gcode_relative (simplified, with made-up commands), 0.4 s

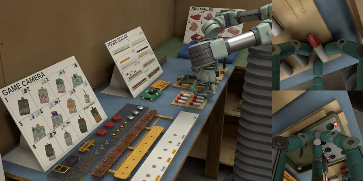R 401 -43 66, 0 -2 -100, -50 87 -1, 15, tips 0 -17 146, 13 7 147, -13 7 146. L 377 138 8, 9 0 -100, -1 -100 0, 23, tips 0 21 133, 16 -9 133, -16 -9 133. Base. Camera 70 1642 663, 37 -85 -38, -92 -40 0

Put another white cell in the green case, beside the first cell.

T1 G91 G1 X0.0 Y0.0 Z0.0 A0.0 B0.0 C0.0 S18.5
T1 M100 (thumb) 0.0 0.3 1.0
T1 M100 (index) 2.3 2.3 0.3
T1 M100 (middle) -2.3 2.4 0.3
T2 G91 G1 X0.0 Y0.0 Z0.0 A0.0 B0.0 C0.0 S13.6
T2 M100 (index) -5.3 3.1 -1.1
T2 M100 (middle) 4.2 3.3 0.0
